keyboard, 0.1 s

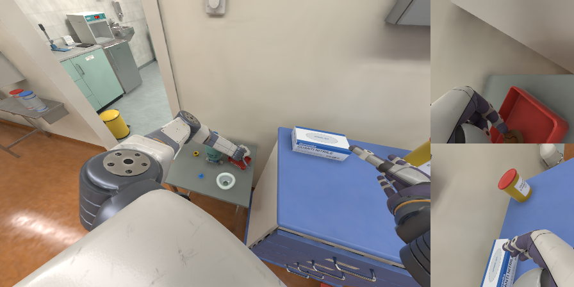R 357 256 196, -5 19 98, 94 33 -1, 96, tips 15 -12 123, 21 106 124, 4 106 125, -13 107 122, -28 104 102. L 165 765 568, -19 94 28, -82 0 -57, 6, tips 15 -32 124, 15 -62 125, 6 -43 69, -10 -41 61, -21 -40 55. Base. Head 46 48. Camera 1530, 0 74 67, 100 0 0

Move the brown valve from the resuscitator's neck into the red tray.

L> f6 x4
